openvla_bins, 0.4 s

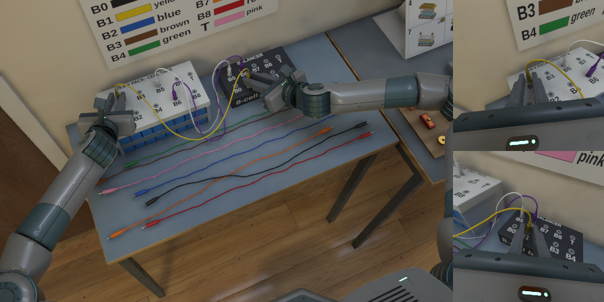R 70 -209 1251, -58 -33 74, 73 -62 29, 19. L -292 -142 1158, -4 -55 83, 100 -6 0, 19. Base. Camera 1101, -3 -45 -89

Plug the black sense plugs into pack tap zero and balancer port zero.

152 138 110 122 142 106 38 132 147 106 107 124 143 38 128 128 128
